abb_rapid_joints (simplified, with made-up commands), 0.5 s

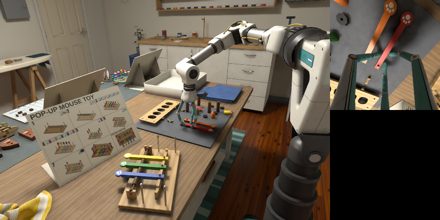R joints 101 66 -122 105 -94 66 146, 445 -321 28, 0 0 -100, 29 96 0, 29, tips 0 -21 200, 18 10 199, -18 11 200. Torso joints 337. Base. Camera 313 690 612, 23 -87 -44, -97 -23 -4
MoveAbsJ [100.6,66.4,-122.0,105.3,-94.1,65.5,145.9], v10, fine, tool0;
g_MoveTo 29.1;
Set_thumb [0.0,-20.7,199.6];
Set_index [18.3,10.4,199.4];
Set_middle [-18.2,10.5,200.0];
Set_torso [336.9];
Set_base [0.0,0.0,0.0];

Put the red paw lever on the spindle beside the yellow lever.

MoveAbsJ [99.8,66.2,-122.1,104.9,-94.4,64.7,145.3], v20, fine, tool0;
g_MoveTo 16.9;
Set_thumb [0.0,-17.4,199.7];
Set_index [10.7,6.1,199.6];
Set_middle [-13.5,7.9,199.2];
Set_base [0.0,-0.1,0.0];
